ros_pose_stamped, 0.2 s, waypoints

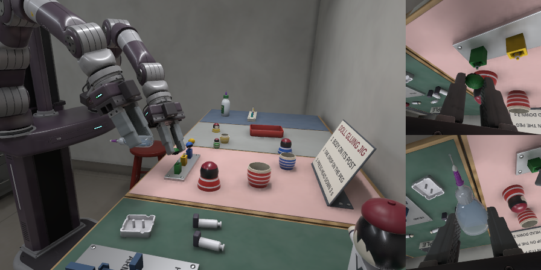R 623 -219 146, 49 9 -87, -18 98 0, 38. L 621 -81 77, 53 -25 -81, 42 91 -1, 23. Base. Camera 995 -635 324, -45 84 -30, 88 47 1
right_pose: {position: {x: 0.6226, y: -0.2191, z: 0.1458}, orientation: {x: -0.085, y: 0.963, z: 0.023, w: 0.255}}
right_gripper: {position: 0.0380}
left_pose: {position: {x: 0.6208, y: -0.0813, z: 0.0768}, orientation: {x: 0.206, y: 0.929, z: -0.069, w: 0.298}}
left_gripper: {position: 0.0230}
base: {forward: 0.0000, left: 0.0000, turn_left: 0.000}

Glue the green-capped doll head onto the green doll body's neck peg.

right_pose: {position: {x: 0.6184, y: -0.2263, z: 0.1458}, orientation: {x: -0.087, y: 0.967, z: 0.019, w: 0.240}}
right_gripper: {position: 0.0368}
left_pose: {position: {x: 0.6203, y: -0.0804, z: 0.0763}, orientation: {x: 0.206, y: 0.930, z: -0.067, w: 0.297}}
left_gripper: {position: 0.0192}
base: {forward: 0.0003, left: -0.0002, turn_left: 0.000}
